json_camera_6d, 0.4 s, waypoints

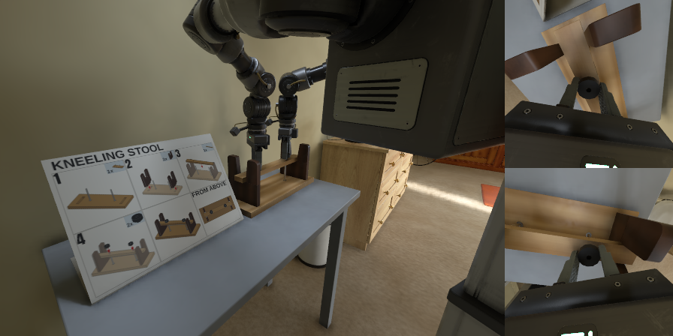R 143 -56 963, 1 95 32, 34 -30 89, 37. L 15 -9 829, 0 95 32, -26 -31 92, 36. Base. Camera 393, 0 -95 -32
{"right": {"position": [0.143, -0.056, 0.963], "rotation": [-0.940, -0.101, 0.325, 0.340, -0.302, 0.891], "gripper": 0.037}, "left": {"position": [0.015, -0.009, 0.829], "rotation": [-0.965, 0.085, -0.246, -0.261, -0.306, 0.916], "gripper": 0.036}, "base": [0.000, 0.000, 0.000]}

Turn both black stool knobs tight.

{"right": {"position": [0.143, -0.055, 0.962], "rotation": [-0.327, -0.296, 0.898, 0.945, -0.110, 0.308], "gripper": 0.047}, "left": {"position": [0.016, -0.010, 0.830], "rotation": [-0.809, -0.184, 0.558, 0.588, -0.260, 0.766], "gripper": 0.051}, "base": [0.000, 0.000, 0.000]}
